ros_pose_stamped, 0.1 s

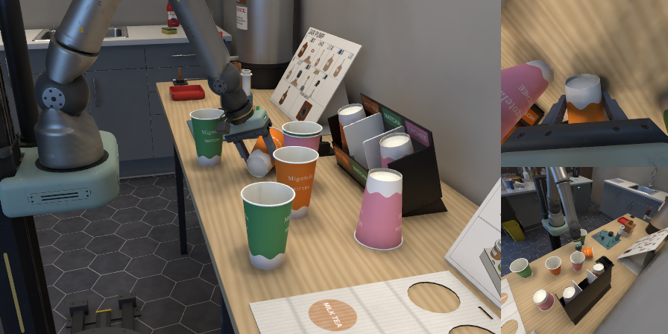R 490 -54 37, 40 -1 -92, -75 57 -33, 61. Camera 180 -1163 502, 23 89 -39, 97 -25 0
pose: {position: {x: 0.4896, y: -0.0538, z: 0.0366}, orientation: {x: -0.454, y: 0.867, z: -0.099, w: 0.179}}
gripper: {position: 0.0612}

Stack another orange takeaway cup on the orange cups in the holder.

pose: {position: {x: 0.4896, y: -0.0538, z: 0.0421}, orientation: {x: -0.456, y: 0.866, z: -0.097, w: 0.178}}
gripper: {position: 0.0593}
